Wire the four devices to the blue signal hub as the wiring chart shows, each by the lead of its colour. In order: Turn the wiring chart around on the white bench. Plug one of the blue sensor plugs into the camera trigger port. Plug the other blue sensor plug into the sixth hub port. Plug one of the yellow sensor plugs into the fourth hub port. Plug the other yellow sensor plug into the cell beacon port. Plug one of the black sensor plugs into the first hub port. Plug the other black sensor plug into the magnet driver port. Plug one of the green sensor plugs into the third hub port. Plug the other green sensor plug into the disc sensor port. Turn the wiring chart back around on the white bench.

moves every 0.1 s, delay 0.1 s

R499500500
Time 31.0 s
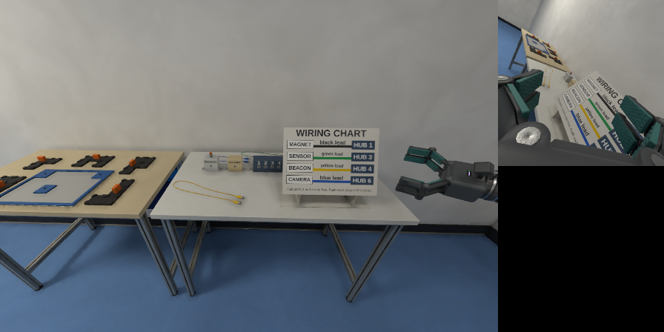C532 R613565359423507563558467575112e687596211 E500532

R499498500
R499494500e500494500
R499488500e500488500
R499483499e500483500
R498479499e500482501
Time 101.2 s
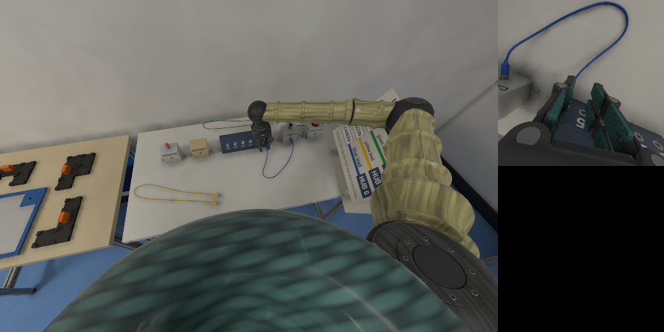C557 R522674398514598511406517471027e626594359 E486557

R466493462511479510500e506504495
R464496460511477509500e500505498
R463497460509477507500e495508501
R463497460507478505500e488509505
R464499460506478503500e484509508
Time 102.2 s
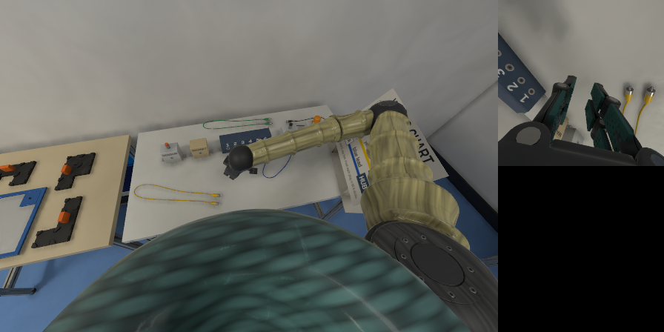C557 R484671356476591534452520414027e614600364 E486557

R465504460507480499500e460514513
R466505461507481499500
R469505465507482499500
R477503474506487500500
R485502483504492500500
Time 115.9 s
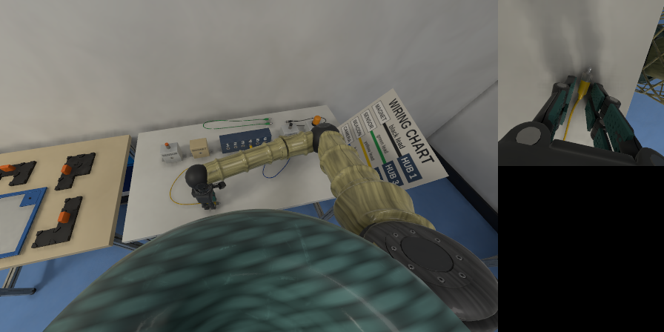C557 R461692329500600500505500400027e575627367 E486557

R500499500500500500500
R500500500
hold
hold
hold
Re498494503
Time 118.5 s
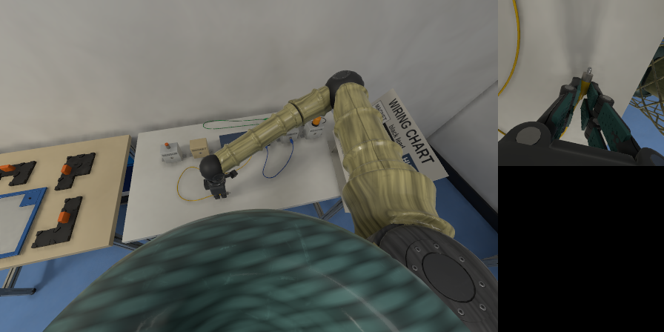C557 R475681338496600507522508403012e578585379 E486557

R546487527507483500500e554474487
R546487527507483500500e554474483
R546489527507484499500e554475481
R546490527507484498500e551476478
R547494527506484496500e549480476
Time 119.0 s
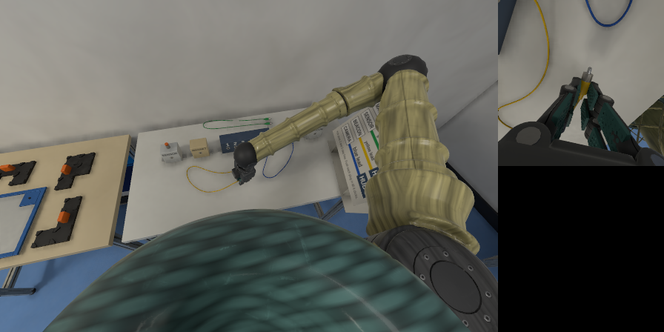C557 R501674353492598518551520416012e609569371 E486557

R547496528505484495500e547482474
R547500528505484495500
R547500528504484494500
R548499528504484494500e537486471
R547499527504484493500e538490470
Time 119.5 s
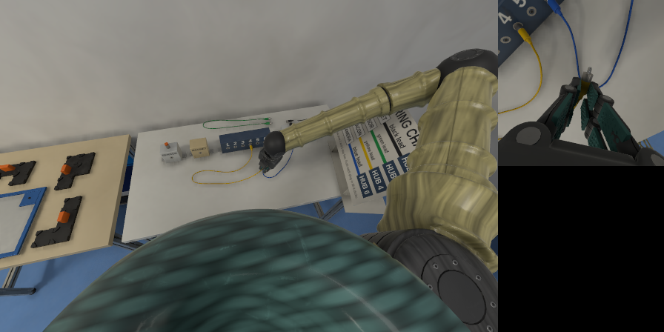C557 R527673368494597524576520438012e633560356 E486557

R547500526504484493500e535491470
R548500528504484493500e530494470
R547500528504485493500e531496469
R547501527503485494500
R547503527502484494500
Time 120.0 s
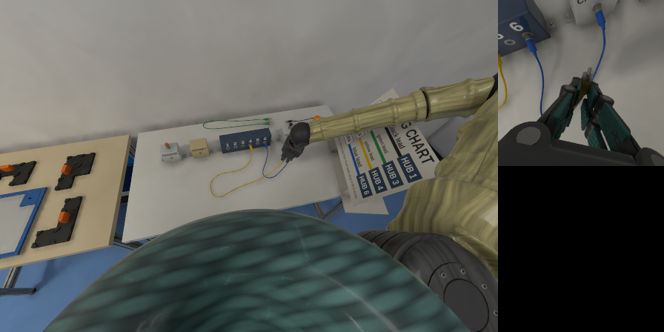C557 R553674383497595530592514465012e652557339 E486557

R547505528501484494500
R546507527500484495500e518502476
R546509527499484496500e517505477
R547509526499483496500
R547508527499483496500
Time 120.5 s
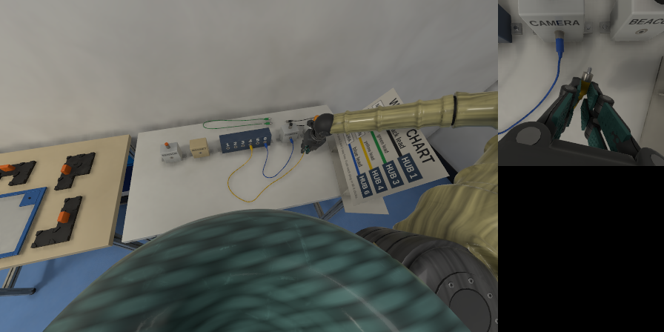C557 R579677397496596528600506494012e663556325 E486557

R545508526499484496500
R541508524499486496500e505502493
R531506517500489497500
R520504511500493498500
R509500505501496499500
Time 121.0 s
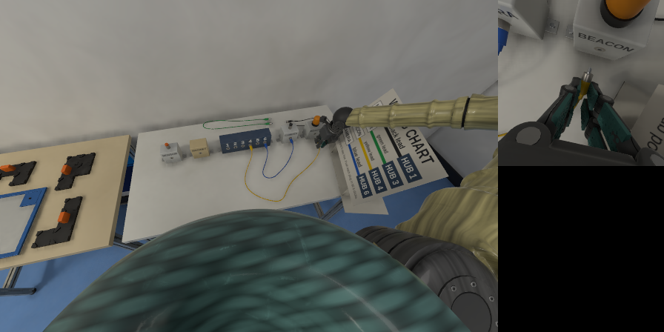C557 R600682409494597525598500520012e667557320 E486557

hold
R498499499
hold
hold
hold
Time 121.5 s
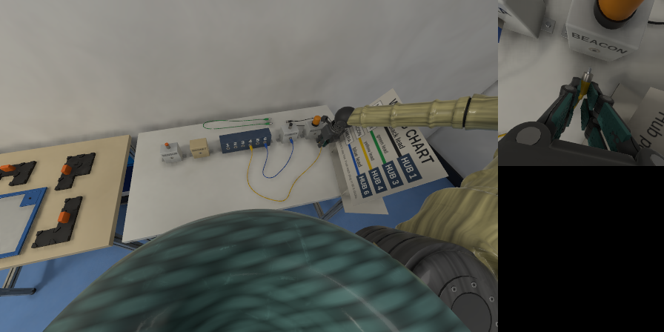C557 R601682410495596526598500522012e668557319 E486557

R499500502497500499500
R498501504493500498500
R497501508489500497500
R496502510486500497500
R496501510487500497500
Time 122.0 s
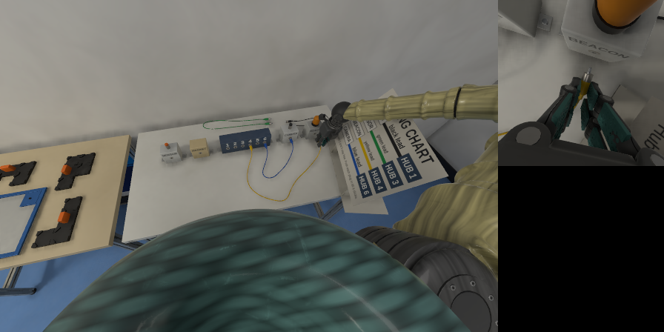C557 R601683413497599514598500522012e662554326 E486557

R497501508489500497500
R497500508
R497500507498499500500
R498499506
R498499505500500500500
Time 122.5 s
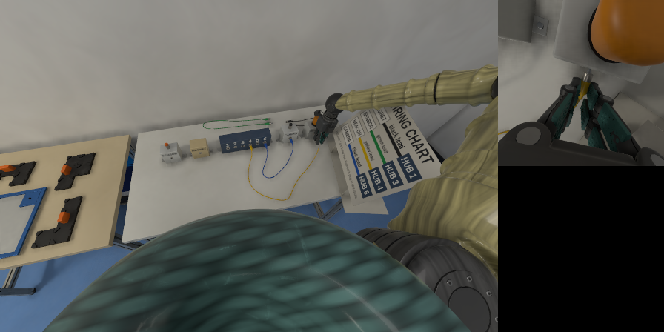C557 R599683417500600501597500522012e653552338 E486557

R498499506
R498500508
R496500510e496504505
R496500510
R496500510
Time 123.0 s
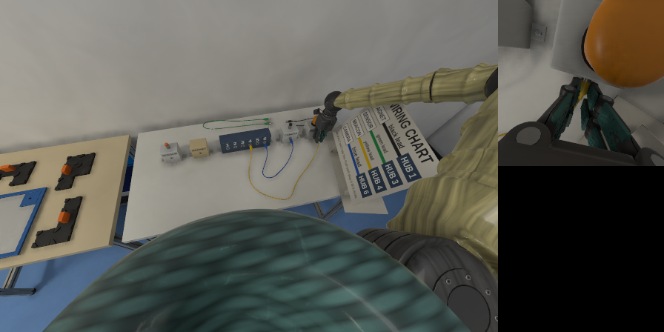C557 R599683420500600500598500522012e651552340 E486557

R496500509
hold
hold
R497501507
R497501505
R498501502
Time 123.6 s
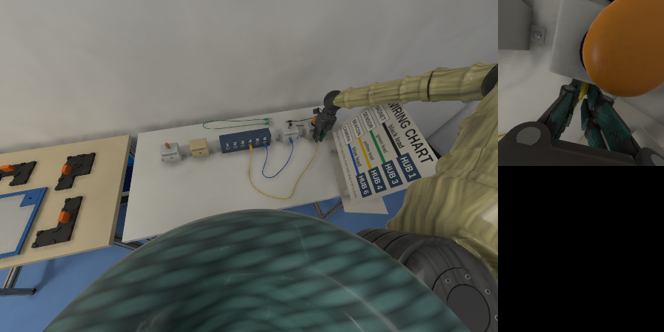C557 R599683421500600499598500522012e650552342 E486557

R498500500
hold
hold
R497500500
R497500499
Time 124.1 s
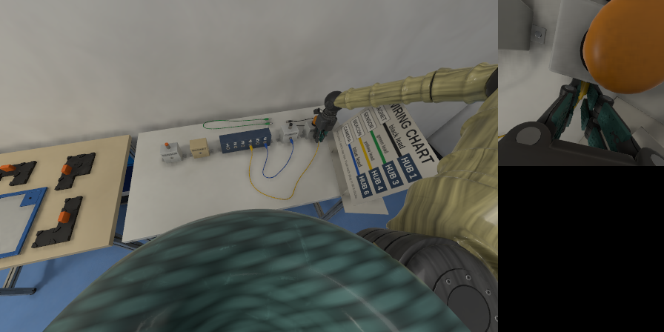C557 R599683420500600500598500521012e651552340 E486557

R498500498
R498500497
hold
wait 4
R498500498
R498500498499499500515
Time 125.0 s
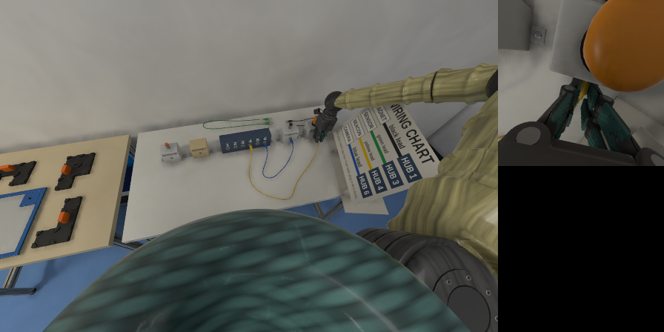C557 R599683420500600501598500522012e651552339 E486557

hold
hold
hold
R500498499
R500494499
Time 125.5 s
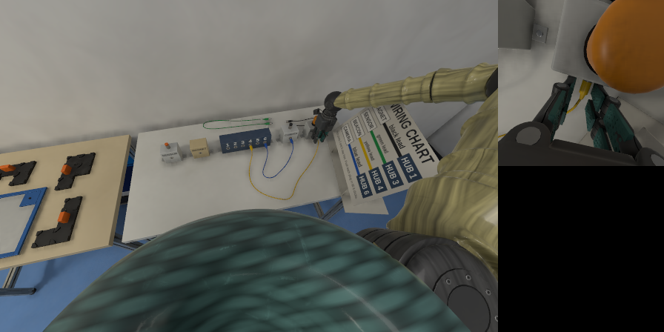C557 R599683419500600500597500522028e651552340 E486557

R500489498
R500479497
R500469497e511492486
R500460497e513491483
R500454498e513488481
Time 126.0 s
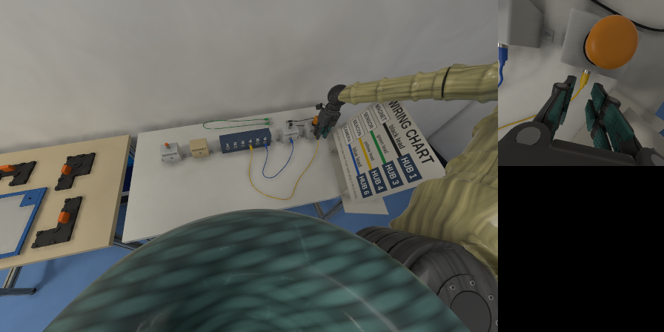C557 R599673418500600501597500522027e654549335 E486557

R498451501501502500500e510488484
R494453503501505500500e507487487
R487463510503511500500e498488499
R479476517506519500500
R472490523508526501500
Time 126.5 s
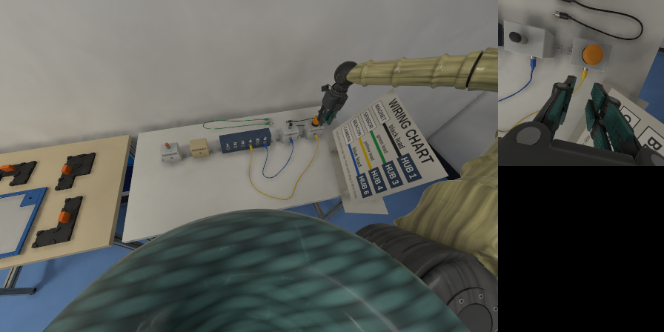C557 R596650421500600505599500510027e659543328 E486557

R468497527510531502500
R466499529511533504500e476490524
R465499528511534506500e476493523
R466501528511533507500e475494523
R467503528511532508500e473496524
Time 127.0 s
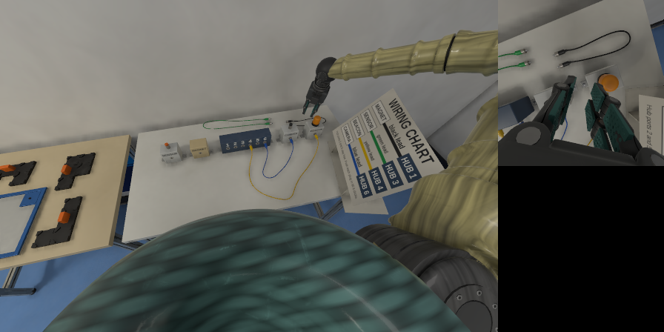C557 R579648436501597523588510453027e647536340 E486557

R469511526508530508500e473502525
R471522523505529509500
R474534521502527509500
R477541519499525508500
R479544517497524508500e469526527
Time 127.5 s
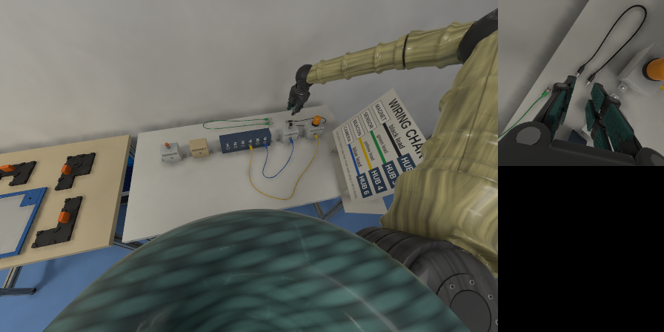C557 R564660449502595530549526417027e631538354 E486557

R480541515497522507500e473529523
R485532511498516505500
R491520507500511503500
R495509503500506502500
hold
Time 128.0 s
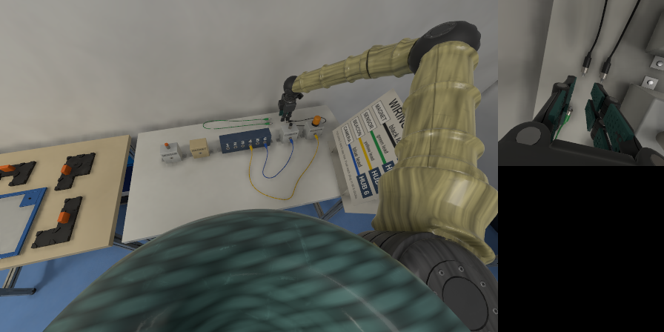C557 R556677455502597526519525405027e617550365 E486557

hold
hold
R505503503498499500500
R512507506495499500500
R522513510490499500500
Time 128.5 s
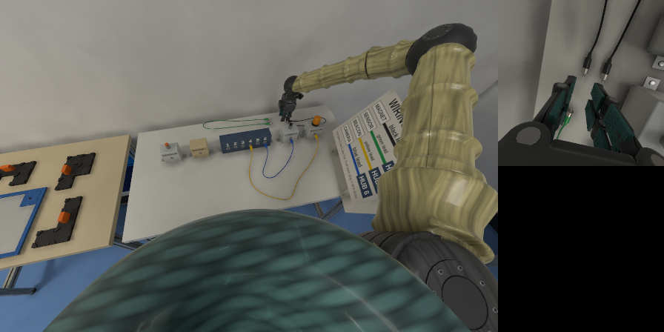C557 R557678456501597523519523404027e617551366 E486557

R529517515486499500500e496530505
R528519514486499501500
R523519511488499501500
R514516507493499500500
R506514503
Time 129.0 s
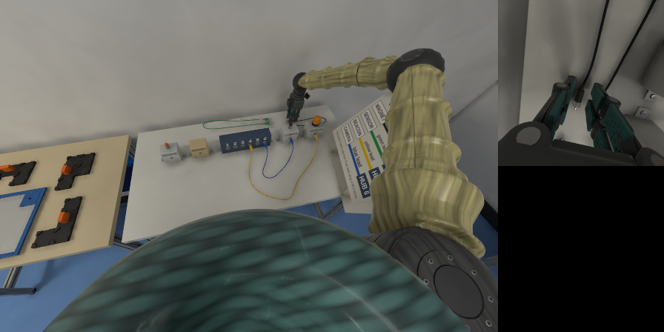C557 R570687463500600501520501402027e613565368 E486557

R501510501
R500507499
R500503500500500500500
R500501500500500500473
hold
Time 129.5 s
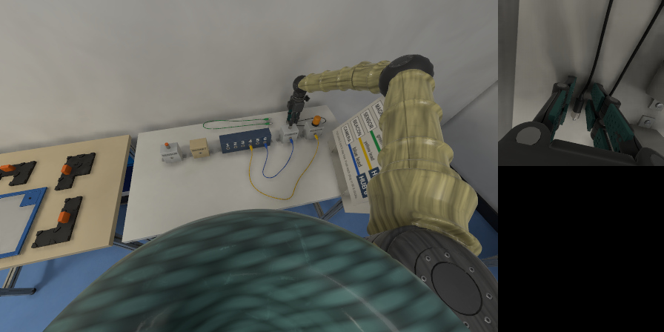C557 R572691463500600500521500402027e611569370 E486557

hold
hold
hold
hold
hold
hold
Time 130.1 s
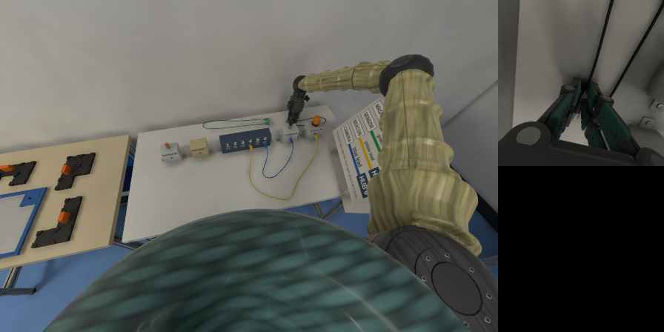C557 R572691463500600500521500402012e611569370 E486557

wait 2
R499497499
R499492499
R499484500
R499478500
R499472499e508486496
